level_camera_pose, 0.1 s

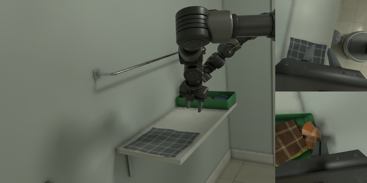R 279 392 1715, -71 62 34, -52 -78 35, 3. L 201 383 1198, 4 88 48, 80 26 -54, 44. Base. Camera 1339, -3 23 97, 99 12 0
R570598679429562534448422535003 L550596550504588548580526446044 B500500500

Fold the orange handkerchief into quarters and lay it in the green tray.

R573599676430561536449421535006
